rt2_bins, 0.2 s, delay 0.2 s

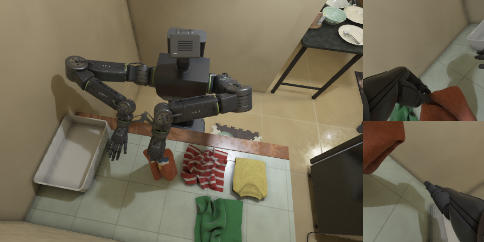R 440 -230 986, 19 -4 -98, 96 -19 19, 25, tips 47 87 62, 23 120 82, 4 129 86, -15 121 82, -33 103 72. L 501 -56 1117, 0 -1 -100, -98 18 0, 0, tips 13 -34 105, 19 -44 106, 3 -43 106, -11 -38 103, -24 -40 91. Base. Camera 747 68 1909, -46 -4 -89, -12 99 2

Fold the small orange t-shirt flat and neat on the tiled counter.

0 128 130 128 128 128 128 177 128 128 128 128 128 128 128 128 128 128 128 128 128 128 128 128 131 128 128 128 128 253 128 128 128 128 128 128 128 128 128 128 128 128 128 128 128 128 128 128
